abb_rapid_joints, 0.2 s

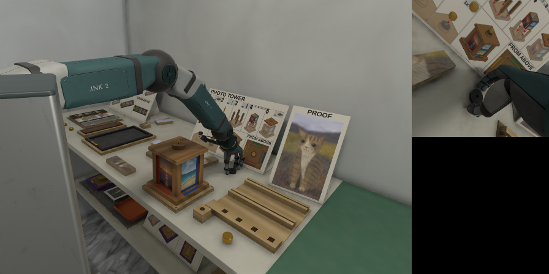R joints 69 78 56 9 0, 340 -677 11, 0 0 -100, 36 -93 0, 46, tips 15 16 124, 21 77 125, 4 78 125. Torso joints 775. Base. Camera -406 -129 535, 80 -45 -39, -47 -88 5
MoveAbsJ [68.7,77.9,56.4,8.6,-0.1], vmax, fine, tool0;
g_MoveTo 46.3;
Set_thumb [15.2,16.2,124.2];
Set_index [21.1,77.0,125.3];
Set_middle [4.0,77.9,125.2];
Set_torso [775.3];
Set_base [0.0,0.0,0.0];

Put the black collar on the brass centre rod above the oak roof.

MoveAbsJ [68.7,77.7,56.7,8.6,-0.1], vmax, fine, tool0;
g_MoveTo 45.0;
Set_thumb [15.3,18.7,124.2];
Set_index [21.1,75.1,125.3];
Set_middle [4.0,75.5,125.2];
